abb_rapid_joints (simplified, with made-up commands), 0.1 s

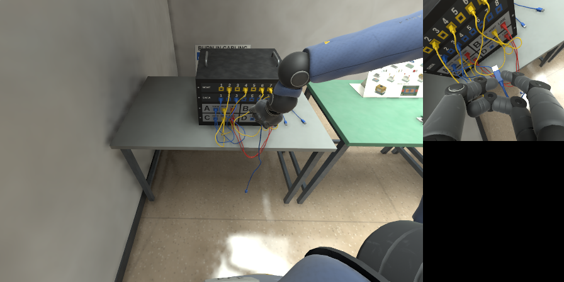R joints 127 57 -139 136 -61 -36 -56, 687 -379 1055, 60 -14 -79, -68 -62 -40, 0, tips 0 -2 167, 15 24 178, -15 -25 119. Torso joints 754. Base. Head -14 46. Camera 133 -27 1570, 67 -16 -72, -24 -97 0
MoveAbsJ [127.5,56.6,-138.8,135.6,-60.9,-35.6,-56.0], v10, fine, tool0;
g_MoveTo 0.0;
Set_thumb [0.0,-2.2,167.4];
Set_index [15.2,23.6,177.8];
Set_middle [-15.2,-25.0,118.9];
Set_torso [753.9];
Set_base [0.0,0.0,0.0];
Set_head [-13.7,46.2];

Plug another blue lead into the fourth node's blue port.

MoveAbsJ [122.8,56.9,-139.5,132.7,-57.3,-38.0,-64.6], v300, fine, tool0;
Set_thumb [0.0,12.4,157.0];
Set_index [15.2,2.8,170.3];
Set_middle [-15.2,-25.2,118.7];
Set_head [-13.6,46.2];
